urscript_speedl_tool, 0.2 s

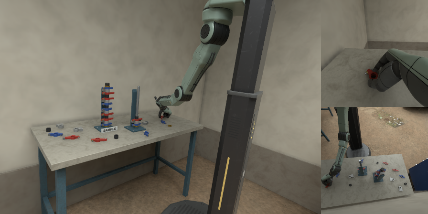R 57 447 1650, -30 82 49, 86 0 51, 13, tips 21 33 148, 21 77 150, 8 53 86, -13 49 76. Base. Camera 1205, 2 21 98, 100 -9 0

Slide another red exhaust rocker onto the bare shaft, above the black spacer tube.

speedl(in_tool([0.026, 0.000, -0.038, 0.00, 0.00, 0.00]), a=5)
rq_move(254)
set_thumb([-0.001, -0.002, 0.005])
set_index([-0.002, 0.002, 0.007])
set_middle([0.000, 0.001, -0.018])
set_ring([0.000, 0.000, -0.009])
set_base([0.000, 0.000, 0.00])
